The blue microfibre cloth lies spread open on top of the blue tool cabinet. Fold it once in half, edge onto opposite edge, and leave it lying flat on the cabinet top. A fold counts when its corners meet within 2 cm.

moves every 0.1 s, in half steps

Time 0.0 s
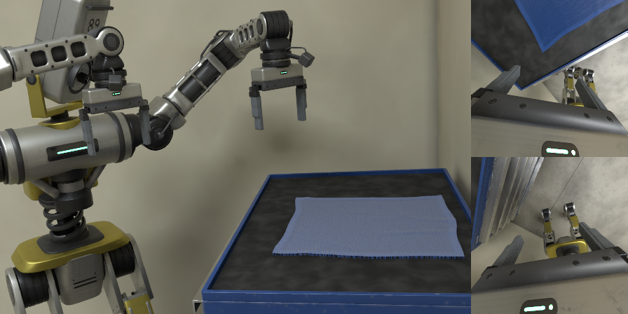C513 R435555530500600500416500446110e376511489 L521555556500600500416500446110e495512622

L500500500500500500493
L508506494498494496500
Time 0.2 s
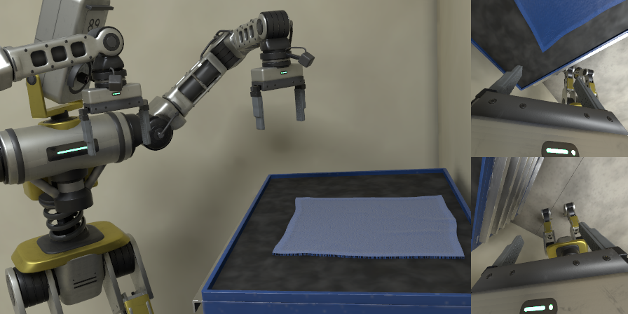C513 R435555530500600500416500446110e376511489 L521555556500600500416500446103e495512622

L521516485494486492491
L533528477491478488500
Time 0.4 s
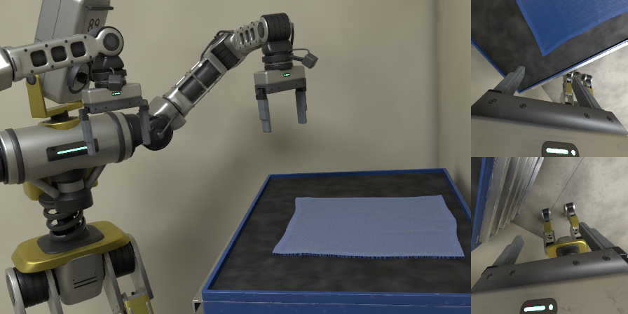C513 R435555530500600500416500446110e376511489 L523556555503600498419501442094e495513622

L541536472489474486491
L543540470489472484500
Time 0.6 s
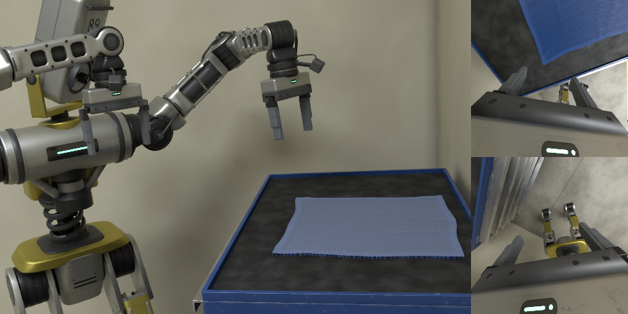C513 R435555530500600500416500446110e376511489 L529561551510599494427503432085e496513621

L543542470489472484491
L541544470489474484500
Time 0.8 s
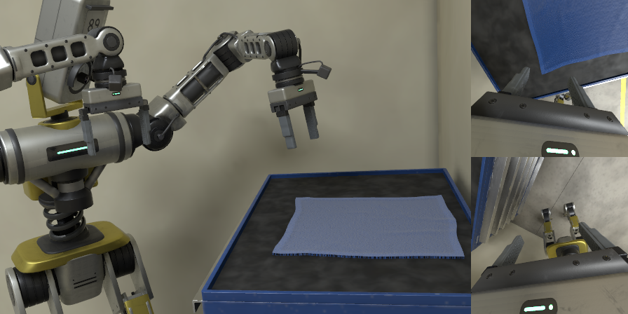C513 R435555530500600500416500446110e376511489 L534566548516598492435505424076e497513619

L541544472489474484490
L537546474489472484500
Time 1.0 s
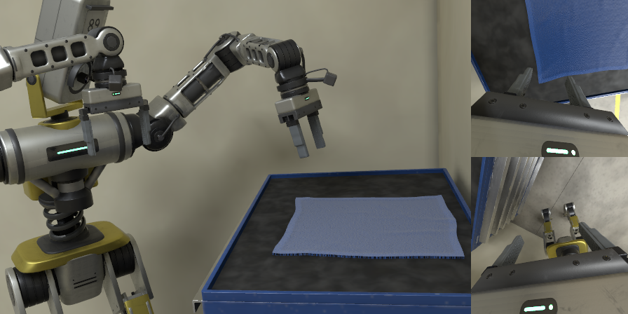C513 R435555530500600500416500446110e376511489 L538571545523597490443505418066e498514617

L535550478487472485500
L531552481487474485500
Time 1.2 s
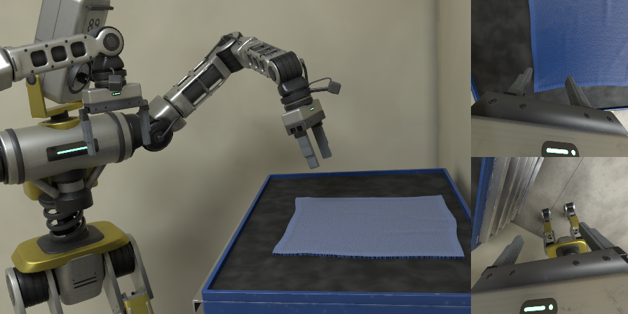C513 R435555530500600500416500446110e376511489 L542577542530595488452504412066e498514615

L527556483489474484500
L523552485489472484500
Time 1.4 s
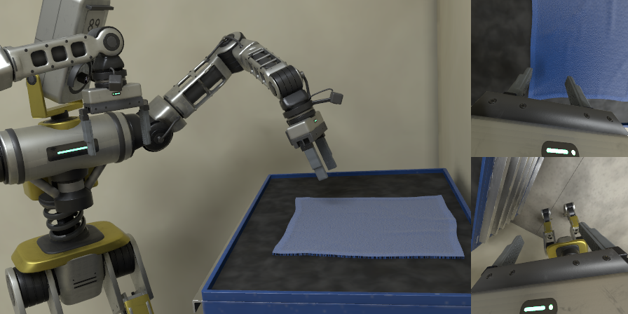C513 R435555530500600500416500446110e376511489 L544583540536592488462503408066e499514613

L518546491489472484497
L512534495489478488500
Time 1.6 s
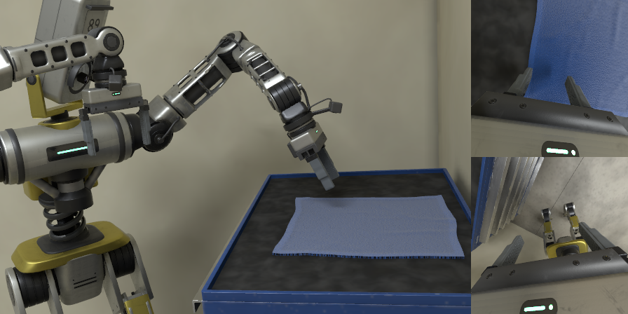C513 R435555530500600500416500446110e376511489 L546587540541590489469502405066e499514610

L508524496494486492497
L502514498496494496500
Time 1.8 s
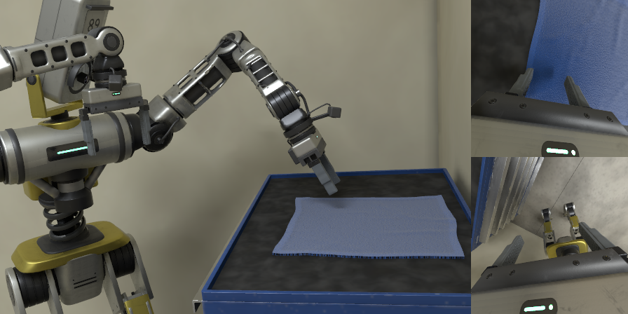C513 R435555530500600500416500446110e376511489 L547590539545589489475500403063e499513608

L500506500498498498500
hold
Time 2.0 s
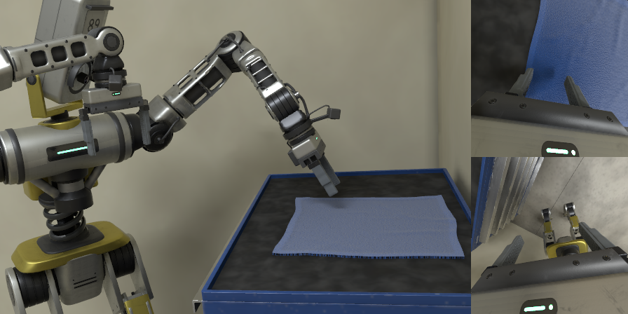C513 R435555530500600500416500446110e376511489 L547590539546588488476500403063e499514608

hold
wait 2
L492524502
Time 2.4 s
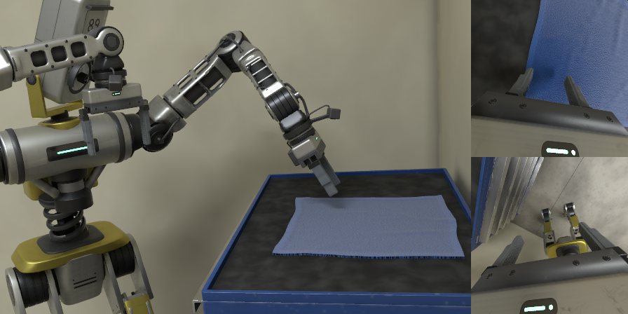C513 R435555530500600500416500446110e376511489 L547590539546588488476500403063e499514608

L484548505e503502486
L488550503
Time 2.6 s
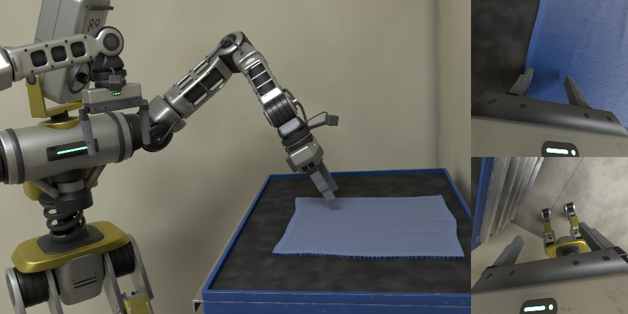C513 R435555530500600500416500446110e376511489 L546594540545588488476500403063e500514607

L494534502
L496518510
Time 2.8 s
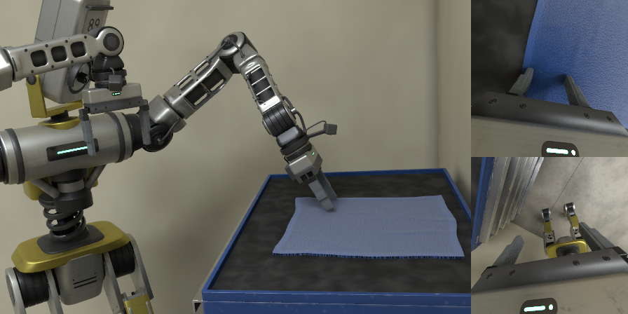C513 R435555530500600500416500446110e376511489 L545599540546588488476500403063e500514606

L491510522
L484510547
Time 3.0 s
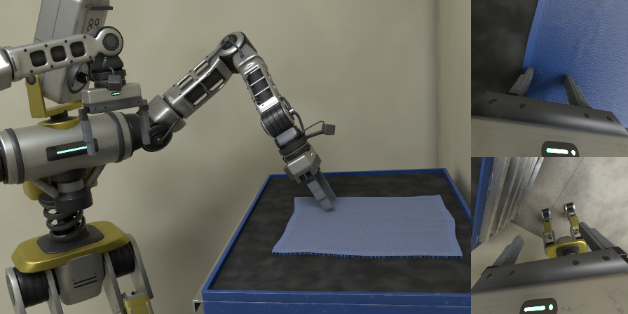C513 R435555530500600500416500446110e376511489 L544599541546588488475499403063e500514608

L479508569
L473508579
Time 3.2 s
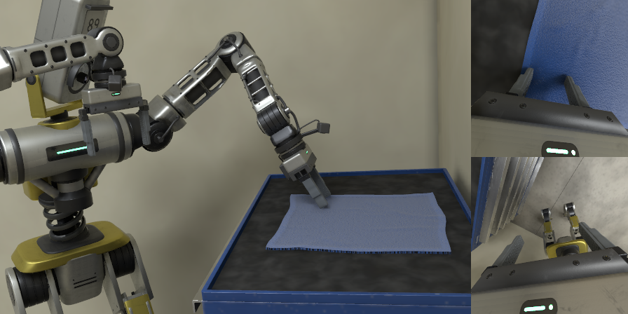C513 R435555530500600500416500446110e376511489 L542599548546588488475499403063e499514615

L473510577e475498567
L471510575
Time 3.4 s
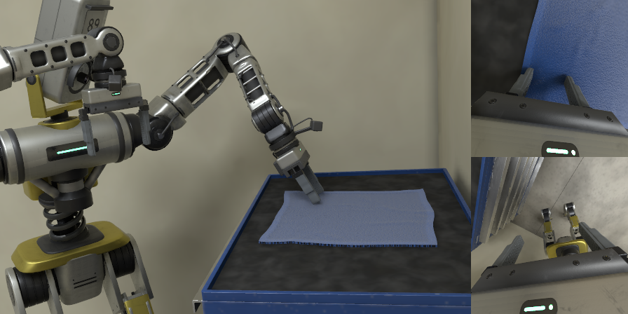C513 R435555530500600500416500446110e376511489 L539599556546588487475499403063e496514623

L471510575
L479510563
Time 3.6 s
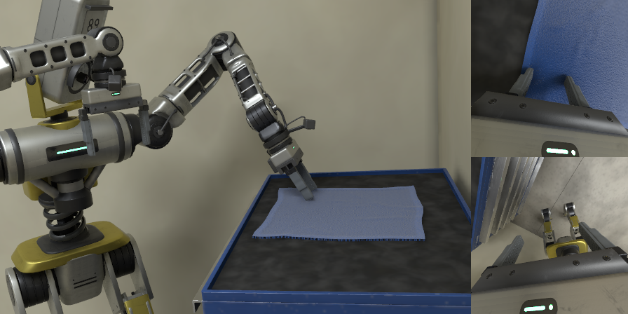C513 R435555530500600500416500446110e376511489 L536599564547588487475499403063e492513629

L484506545
L491492524
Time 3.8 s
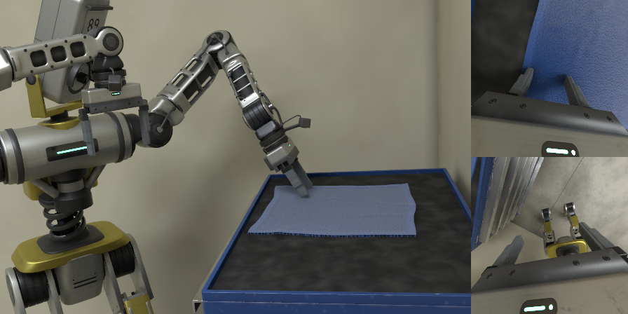C513 R435555530500600500416500446110e376511489 L534599568546588488475499403063e489512633

R506502498500498498489 L498474506502500502495
R528506493496490492500 L511464479500504498500
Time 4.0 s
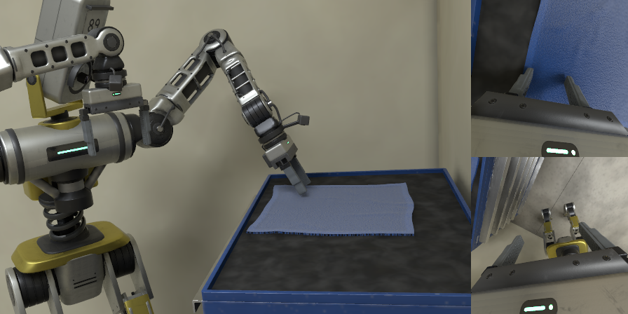C513 R435555530500600500416500446110e376511489 L534597570546588488476500403063e487511634

R553514486491482486476 L524462453498508496490e511496477
R577522481489476482500 L535462432498510494500
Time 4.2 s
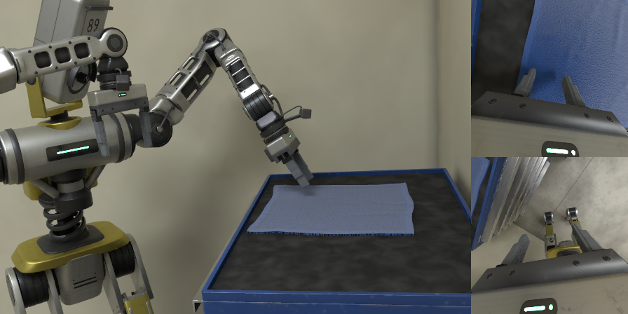C513 R439556529504600498419502442086e379513490 L535593566547587487473499404053e488510632

R591524476487472481486 L542458418498512492494
R597526476487470479500 L544458412496512492500
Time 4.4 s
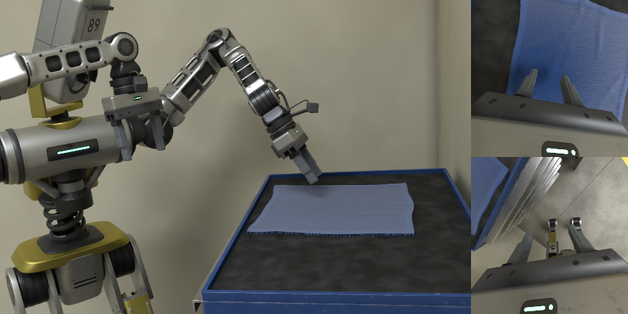C513 R450559526513599494427505432070e383515491 L541587556549586483468500405047e491511627

R597528476487470477486 L544462410496512494493e527498437
R597530476487470477500 L544468408496512492500e523496429
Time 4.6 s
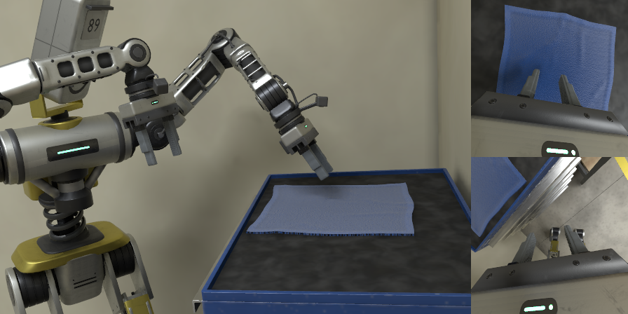C513 R458561524520598492434507426057e387518492 L544584549549585481465499406040e494511620

R595532478487470477486 L546472406496514492494e521500425
R595534480489470478500 L546478404496514492500e525516429
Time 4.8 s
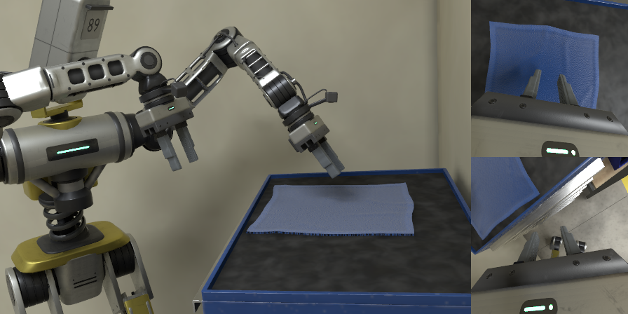C513 R471566521531594489446509417042e391521492 L551580536551583477460499408034e497511611

R593538478487470479486 L548484404496512492494e529526431
R591542478487472477500 L548494406496512492500e529534429
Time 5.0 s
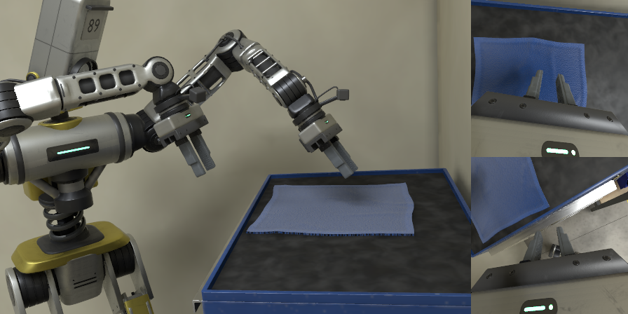C513 R482570518539591489456508411028e395526493 L556579525552581473456499410028e500514603

R589546480487472477500 L548500406496514492500e525538425
R583552482487470477500 L546514406496514490500e519540421
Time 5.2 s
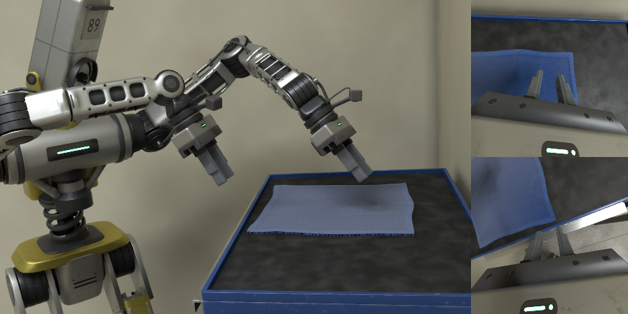C513 R489573517546588489464508407028e399530494 L559579517552580471452499412028e503518595

R577558485489470476500 L544528412496512490500
R561558487489470476500 L537540426496512492500
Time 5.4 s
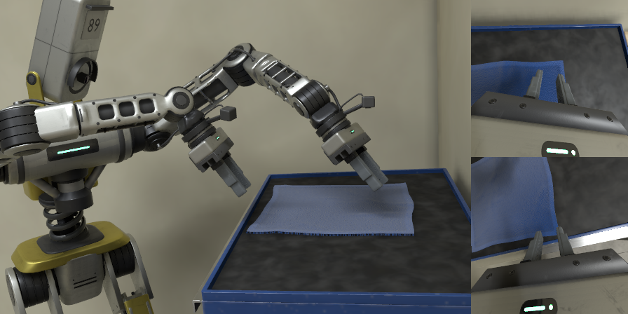C513 R500581515556582492478505403028e401536494 L566582505553578466447499415028e504522586

R546552492487472479500 L528544445496512492500
R528542495491480484500 L517538467496510492500
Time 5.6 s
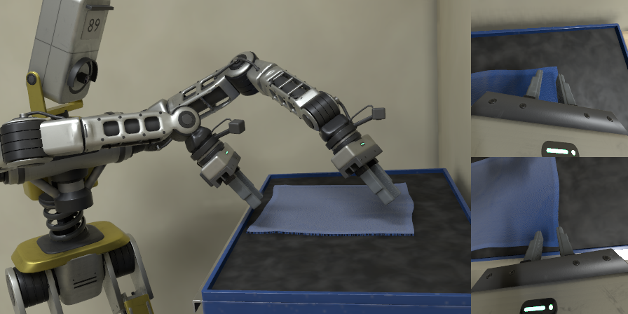C513 R505587514563577494489502401028e402541493 L569587499553576463444500417028e505527580

R516530497496488490500 L509528484498506494500
R506514500 L504516492
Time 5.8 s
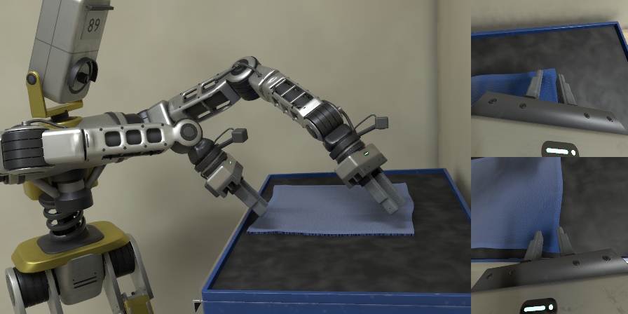C513 R507590513566575496494500400028e402544492 L570590497554575461442500419028e506529578

R502504500500498498500
hold
